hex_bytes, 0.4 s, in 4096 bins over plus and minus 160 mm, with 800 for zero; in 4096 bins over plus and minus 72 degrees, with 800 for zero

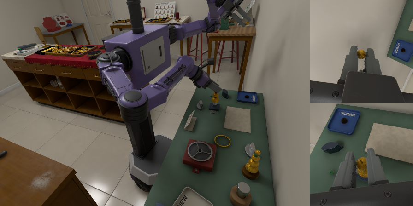R 251 452 701, 75 66 2, 2 0 -100, 22. L 370 180 778, 57 62 -55, -63 75 19, 16. Base. Camera 578, -7 58 81, 99 13 0

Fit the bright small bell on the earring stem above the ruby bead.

803801807800800800C9A800800800800800800DF3800800800
